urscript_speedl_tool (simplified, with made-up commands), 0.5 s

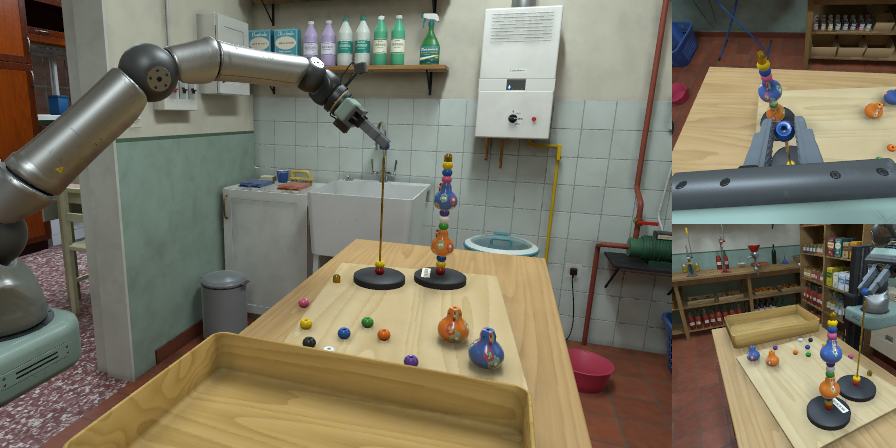R 108 63 1114, 75 64 -13, -17 0 -99, 22. Camera 406, 0 22 97, 100 -2 0

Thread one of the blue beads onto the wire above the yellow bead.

speedl(in_tool([-0.104, -0.001, 0.090, 0.00, 0.00, 0.00]), a=5)
rq_move(226)
